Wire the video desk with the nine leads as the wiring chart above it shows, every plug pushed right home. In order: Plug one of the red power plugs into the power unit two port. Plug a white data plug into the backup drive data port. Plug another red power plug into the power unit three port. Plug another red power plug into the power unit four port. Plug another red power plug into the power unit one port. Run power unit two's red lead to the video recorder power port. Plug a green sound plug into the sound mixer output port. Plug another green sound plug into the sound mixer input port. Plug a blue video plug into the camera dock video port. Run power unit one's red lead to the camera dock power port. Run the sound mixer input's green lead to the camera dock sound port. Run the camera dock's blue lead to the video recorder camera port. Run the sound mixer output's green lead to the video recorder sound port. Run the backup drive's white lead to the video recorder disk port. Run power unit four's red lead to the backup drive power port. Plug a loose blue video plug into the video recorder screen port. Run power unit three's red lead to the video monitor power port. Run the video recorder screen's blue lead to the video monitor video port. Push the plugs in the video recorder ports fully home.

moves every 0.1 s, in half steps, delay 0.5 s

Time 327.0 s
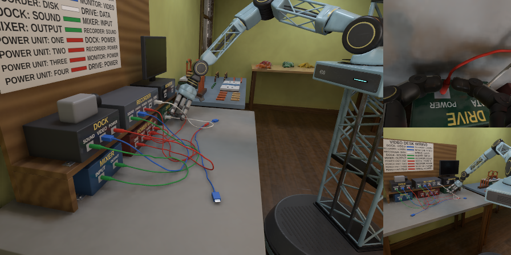C521 R483602564455587481510484402011t500482658i530622660m500516660r470625657e597462593

R497498501i500493506m500472480r500492506
R497498498500498500500i500495503r500492506
R497498498i500498502m500472481r500492506
Rt500519489i500497502r500492505
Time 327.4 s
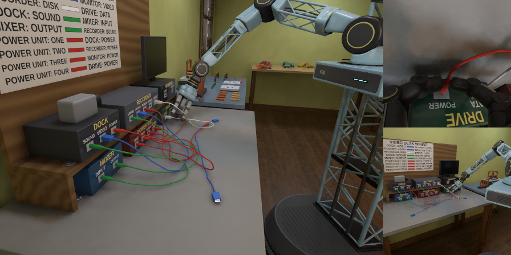C521 R482602564454587481511484402008t500483658i530621660m500513660r470624657e597462593

Ri500493504r500492505
Ri500494503r500492505
R497500498i500496503r500492505
Ri500495503r500492504
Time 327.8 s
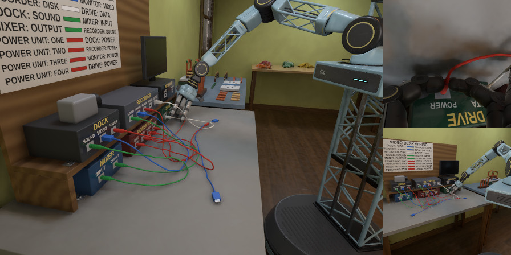C521 R482602565455587480511484402005t500484657i530610669m500511659r470614665e597463593

Ri500496502r500493503
R497498498499502497500i500501499r500495502
R496498495499508495500i500499500r500497502
R497496494500512491500
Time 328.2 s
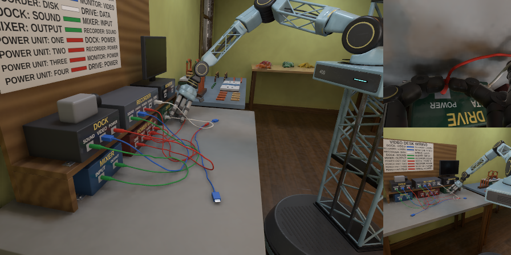C521 R482601565455587480511484402004t500484657i530604672m500512659r470604672e597463593

R495496493500514488500
R494496494499514490500i500496502m500471480r500499500
R490496497
R487496499501502498500
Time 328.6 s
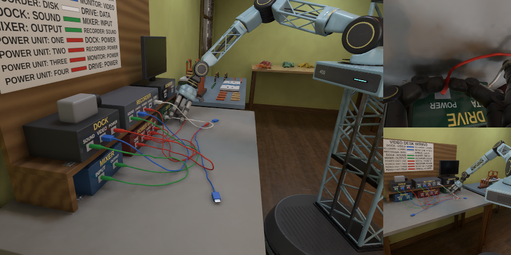C521 R482601565455587481510483402004t500484657i530603673m500512659r470596675e596462592

R484498500501500498500i500497501
R481498501
R479496500
R479496500i500498501
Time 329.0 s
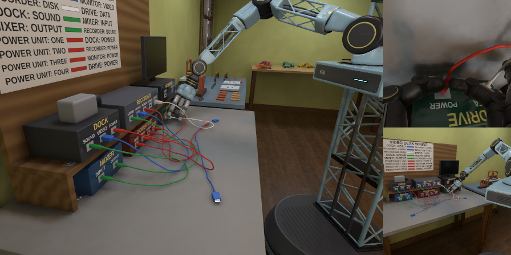C521 R482601564459590484499482402004t500484657i530599675m500512659r470594677e592458587

hold
hold
R493498500t500517489i500501499m500473482r500502499
R497500501t500509495i500512493m500485491r500513493
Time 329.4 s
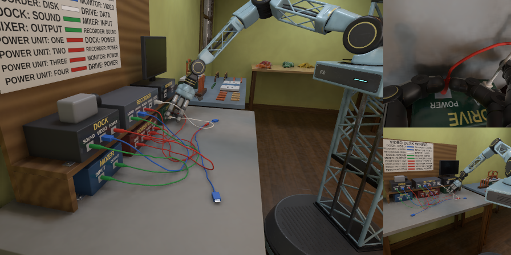C521 R481601564460590485498482402004t500484657i530596676m500512659r470594676e591459587

R500500500t500498499i500521487m500501499r500523487
Rt500494501i500522486m500508501r500527482
Rt500494501i500518487m500509501r500517488
Rt500494501i500511492m500508501r500509493
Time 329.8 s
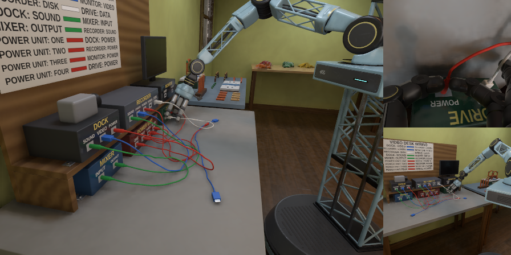C521 R481601564460590485498482402004t500484657i530595676m500512659r470594676e591458587

R500500500t500497500m500503500
Rt500499500m500499500
hold
Rm500499500
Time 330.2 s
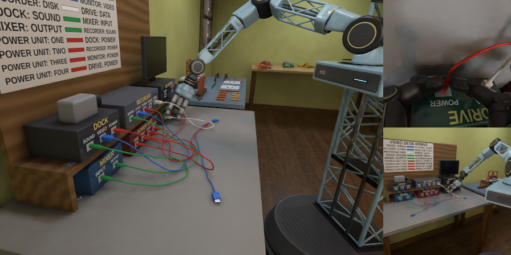C521 R481601564460590485498482402010t500482657i530614665m500515659r470616664e591458587

R501496498t500501500r500502498
R507482500
R512468502
R517460519
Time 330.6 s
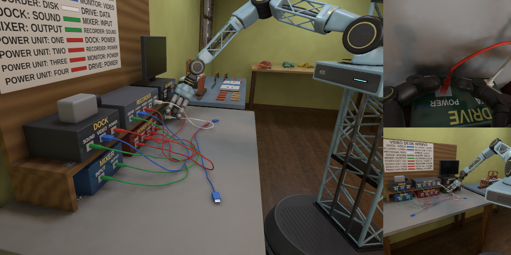C521 R480601564460590485498482402020t500477657i530625657m500521660r470623658e591458587

R520462537
R524456551
R527446550
R528428532
R526420515
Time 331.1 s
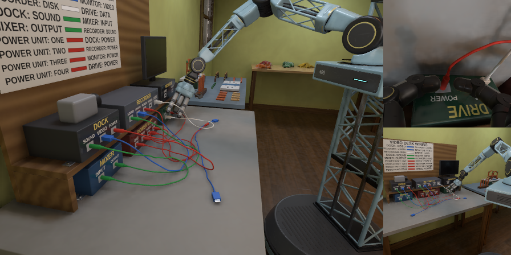C521 R482596565460590485498483402019t500478658i530625657m500520660r470623659e594454588

R521430503
R516446493t500501500m500498500r500502498
R506454462t500502499i500499500m500497498r500501499
R496454431t500501500i500500499m500499500r500502498
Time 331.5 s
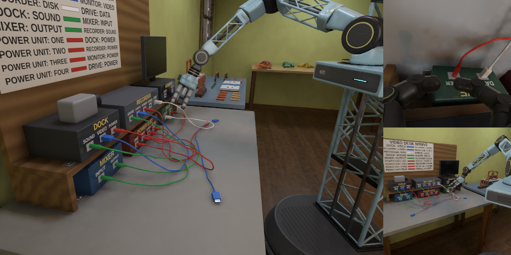C521 R487588573460590485498483402019t500478658i530625657m500520660r470623659e602451592

R486466404501500498500t500502499i500499500m500497499r500502498
R478480398t500505498i500495504m500492497r500498501e453458437
R473492395t500500501i500501500m500501501r500504496e446468433
R474496393r500505496e446472430
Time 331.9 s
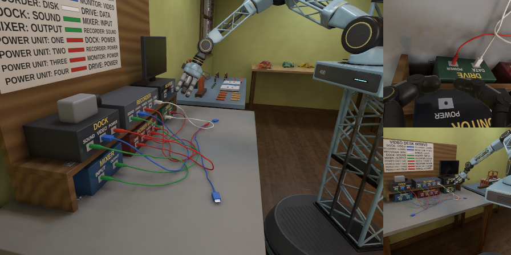C521 R491572574460590485498483402018t500478658i530624657m500519660r470622659e611438591

R474498393501502498500r500508493e444474424
R473498395r500505496e446476421
R473498395r500501499
R473496395
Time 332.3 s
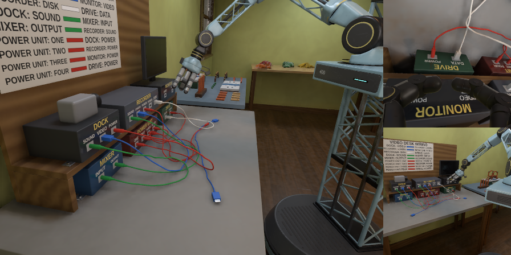C521 R488566555460591485498483401010t500481656i530621659m500514658r470619662e602429578

R474496393
R473496395503500499500
R474494396
R475492394501502498500
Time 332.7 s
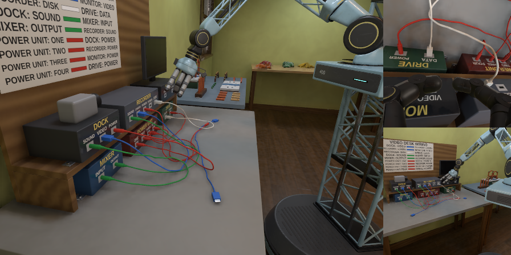C521 R483566535461591486497483401016t500479658i530625657m500518660r470625657e593425566

R475492394501502498500
R475492394
R476490392503500499500
R480488394503502499500
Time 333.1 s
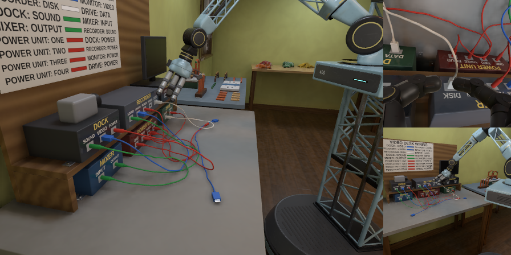C521 R476565510461591487497484401016t500479658i530625657m500519660r470625657e581421544

R480486394e477504427
R480488394501502498500
R479488396
R480488394503502499500
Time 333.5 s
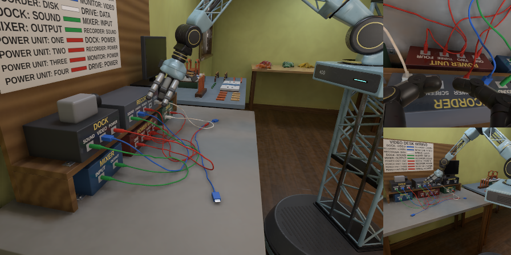C521 R471563488462592488495485401016t500479658i530625657m500519660r470625657e574421526

R481488392
R481488392503500499500
R479492396501502498500
R477496395501502498500
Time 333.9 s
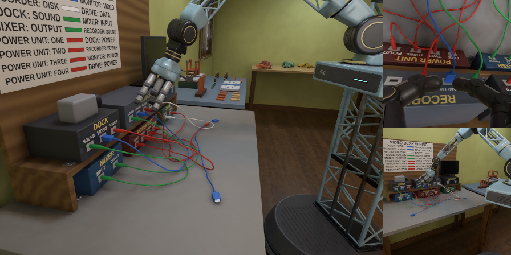C521 R467561468463592489494486401016t500479658i530624657m500519660r470625657e571421515

R472510399503502499500
R468526410503502499500
R469542445
R476546482
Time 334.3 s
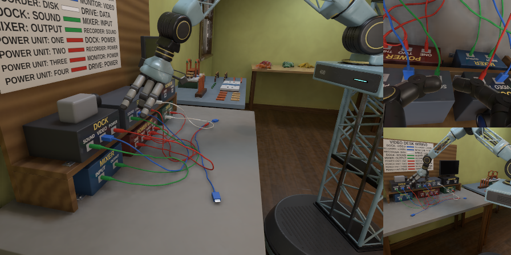C521 R462558443464593491493488401016t500479658i530624657m500519660r470625657e566426496

R486530504
R496512502
hold
hold
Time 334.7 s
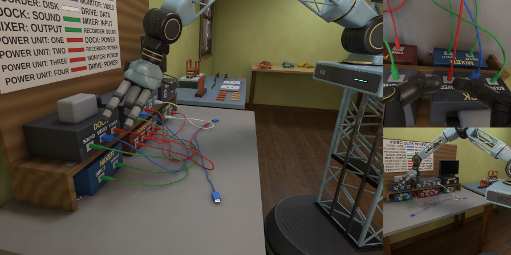C521 R455562423465594494491490401016t500479658i530625657m500519660r470625657e560437482

R499512502
R499522502e491516504
R500520500
hold
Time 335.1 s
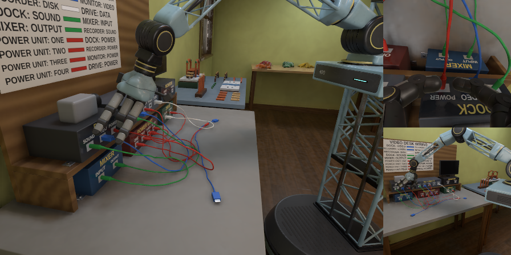C521 R453567422465593494491490401016t500479658i530625657m500519660r470625657e558441481

hold
hold
R502506504
R506512506t500502500m500498500
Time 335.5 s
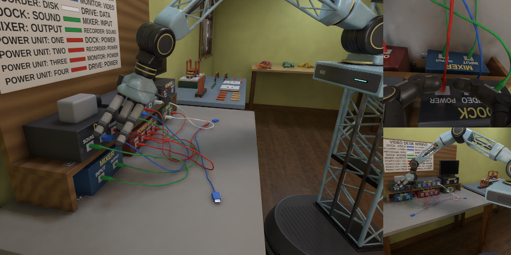C521 R453570422465593493491490401016t500479658i530624657m500519660r470625657e557443482

R506510506t500505500m500495500
R501504503t500505500
R497500501t500500499m500499500
R497500501t500504497i500499501m500493496r500498502
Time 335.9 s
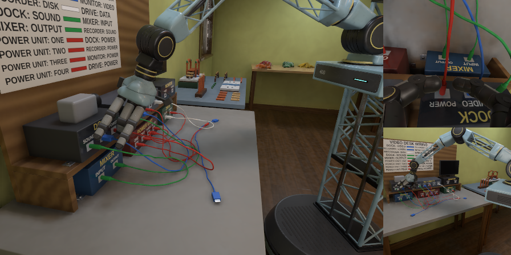C521 R453571422465593493491489401016t500479658i530625657m500519660r470625657e557443482

R497500501t500501500i500500499m500499500r500500499
R496498502t500501500m500498500r500500499
R495498501t500505498i500498502m500491496r500498502
R491498500t500509495i500496503m500484491r500496503
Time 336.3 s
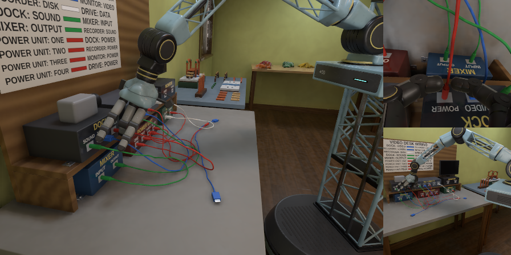C521 R453572423465593493491490401008t500483658i530625657m500515660r470625657e557443482

R490498501t500509495i500494505r500493505
R487496502t500507497i500492506m500489495r500492506
R485496503t500505498i500492506m500492496r500492506
R485498503t500504499i500493505m500494498r500492505
